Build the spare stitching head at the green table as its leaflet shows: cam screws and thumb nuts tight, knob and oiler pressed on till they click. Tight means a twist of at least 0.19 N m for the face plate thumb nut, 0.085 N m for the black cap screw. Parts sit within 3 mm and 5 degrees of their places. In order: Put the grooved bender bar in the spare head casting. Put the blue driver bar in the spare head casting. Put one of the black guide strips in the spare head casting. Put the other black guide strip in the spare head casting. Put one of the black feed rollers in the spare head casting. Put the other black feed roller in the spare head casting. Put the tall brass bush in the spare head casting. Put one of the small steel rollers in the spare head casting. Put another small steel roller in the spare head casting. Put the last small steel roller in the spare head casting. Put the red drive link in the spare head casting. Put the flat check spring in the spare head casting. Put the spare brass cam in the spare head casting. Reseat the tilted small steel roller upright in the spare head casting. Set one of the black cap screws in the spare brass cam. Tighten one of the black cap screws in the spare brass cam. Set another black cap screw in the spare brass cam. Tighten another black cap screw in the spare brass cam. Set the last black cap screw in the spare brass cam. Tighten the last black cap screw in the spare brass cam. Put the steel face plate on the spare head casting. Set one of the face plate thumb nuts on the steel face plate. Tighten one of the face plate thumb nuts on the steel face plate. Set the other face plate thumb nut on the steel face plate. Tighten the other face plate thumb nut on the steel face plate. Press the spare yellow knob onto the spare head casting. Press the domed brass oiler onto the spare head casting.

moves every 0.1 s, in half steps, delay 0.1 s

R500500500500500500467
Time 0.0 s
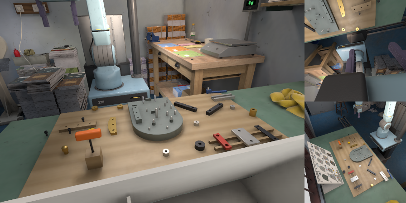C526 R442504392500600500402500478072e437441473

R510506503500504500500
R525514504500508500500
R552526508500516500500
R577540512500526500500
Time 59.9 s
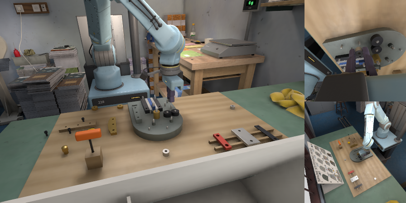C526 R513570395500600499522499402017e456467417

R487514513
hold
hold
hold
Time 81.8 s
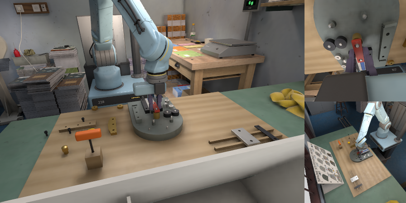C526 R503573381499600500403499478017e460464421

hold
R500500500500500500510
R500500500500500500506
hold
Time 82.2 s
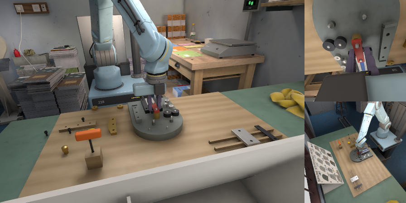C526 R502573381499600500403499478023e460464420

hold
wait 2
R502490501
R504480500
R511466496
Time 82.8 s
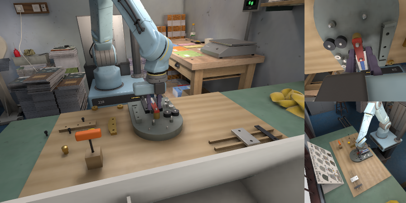C526 R503571381500600500403499478023e460464421

R524458492498500499500e496492512
R555468483492500498500e519504503
R583488472487500498500
R601506468486500497500
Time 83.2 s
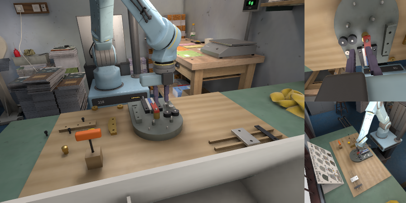C526 R511564378500600496403499478023e461463423

R605512465484500496500
R607514464484500496500
R606516466485500495500
R606516466485500495500
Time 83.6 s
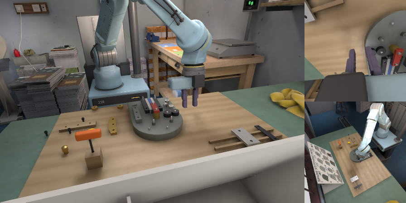C526 R534566371503599485403499478023e476472420

R606516463484500496500
R607516464484500496500
R607516464484500496500
R606516466484500496500
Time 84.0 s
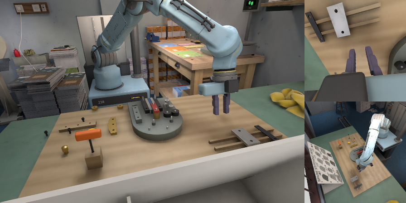C526 R557570363505596474402499478023e492485419

R602516466484500496500
R586514471487500496500
R571514475488500496500
R560512479488500496500
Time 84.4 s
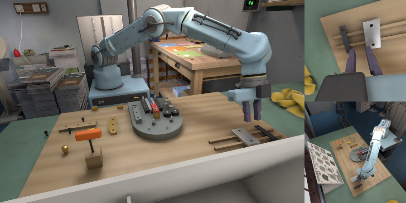C526 R578573357507593465402499478023e507504419

R545514487
R525514490496500498500
R510510494
R503504499498500499500
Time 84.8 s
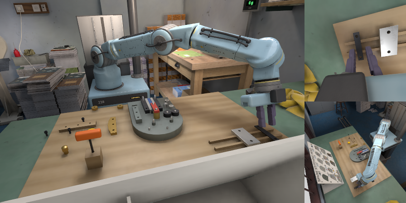C526 R586576354509592461402500478023e515520420

hold
hold
R501510498
R503522499
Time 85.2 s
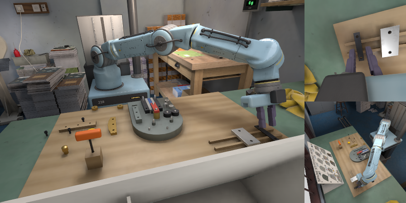C526 R586576354509591460402500478023e515520420

R501528498
R500526500
R498520499
R498514499
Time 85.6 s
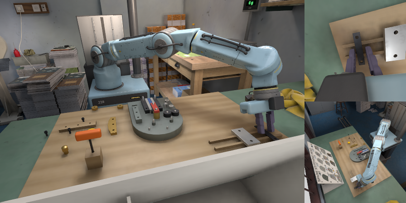C526 R586582354509591460402500478023e515523420

R498506499
R500502500
hold
hold
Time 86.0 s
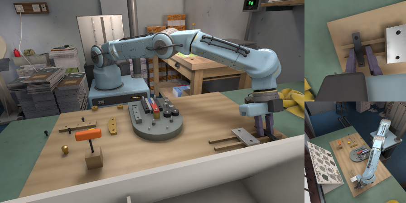C526 R586583353509591460402500478023e515523420

R500498500500500500477
hold
R500500500
hold
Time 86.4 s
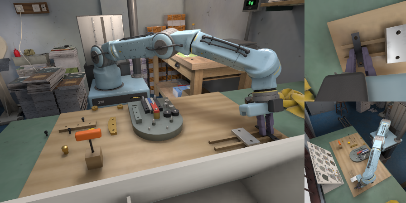C526 R586583353509591460402500478015e515524420

R500498500
R497490501
R495480502500496500500
R481476502500488500500
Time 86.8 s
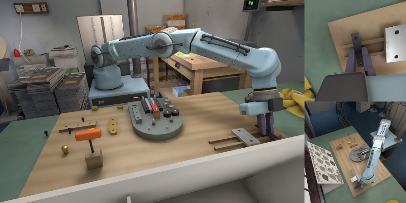C526 R586581354509591460403500478015e515523420

R465476503500480500500
R455474504500476500500e446412482
R448478510500470500500
R436486511500464500500
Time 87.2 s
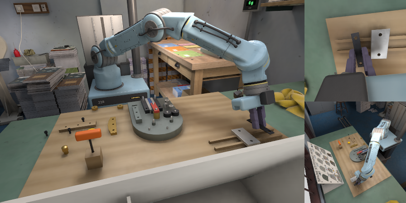C526 R578576355515591462407500463015e507507417

R427488513500460500500
R416488516502452501500
R401488520502442501500
R388486518500438500500
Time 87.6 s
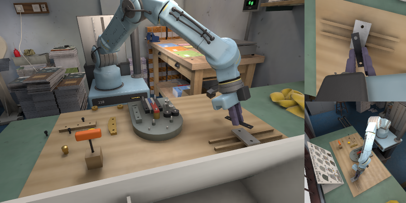C526 R561574358527591469425499434015e490490413

R390488519500440500500
R396490520502440501500
R396488520503440499500
R391488517503440499500e354510461
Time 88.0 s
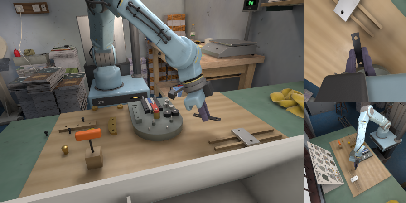C526 R538571362538591484462499407015e462481405

R388488518502438501500e356520466
R393490518502440501500
R403500516502446501500
R420510513503456499500
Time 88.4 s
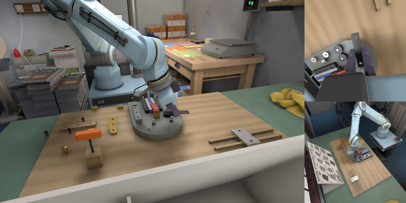C526 R514568367541591502506499400015e432483399

R453518508503474499500
R481520502
R498514499
hold
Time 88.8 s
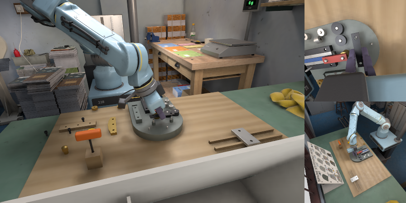C526 R506572368540591509522500403015e421488397

hold
hold
R500504500499500502500
R500510500497500501500
R500510500
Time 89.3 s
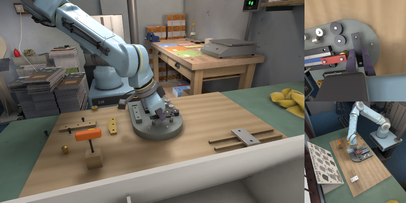C526 R506573368539591509522500402015e421488396

R500510500
R500514500
R500516500
R500510500
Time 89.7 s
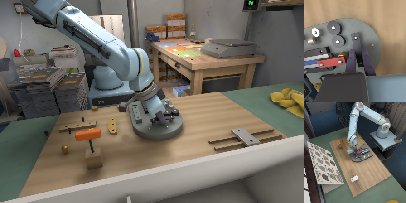C526 R506575368540591508522499402015e422489396

R500504500
R500500500499500502500
hold
R500500500500500500510
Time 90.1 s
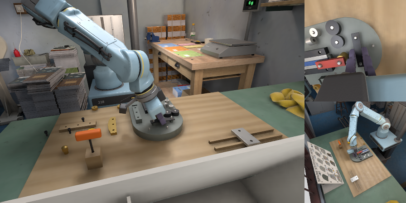C526 R506576368539592508522499402015e422489395

R500502500500500500506
hold
R500500500
hold
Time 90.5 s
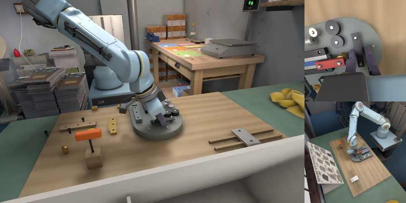C526 R506576368539592508522499402021e422489395

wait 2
R500490500500500500504
R499480502
R497464501500502500500
R493454501501508503500
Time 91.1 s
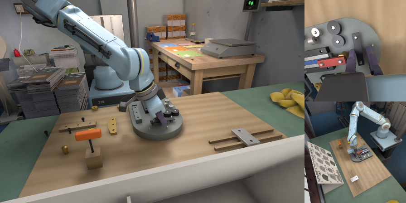C526 R506574368539592508522499402025e422488396

R477460502499528506500
R456478503500550513500
R439498505502570519500e523428561
R429512507504580522500
